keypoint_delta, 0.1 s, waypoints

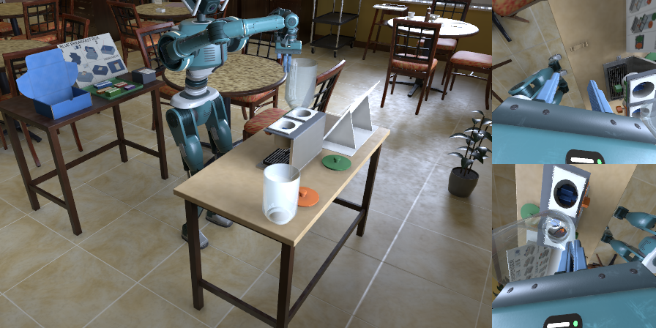R 184 564 1766, -1 100 -1, -100 -1 8, 3. L 193 617 2128, 0 100 0, 42 0 -91, 55. Base. Camera 1009, 0 51 86, 100 -1 0

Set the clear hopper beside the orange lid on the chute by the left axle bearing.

R520522538498500501507501500 L499501499501499501502499501 B500500500
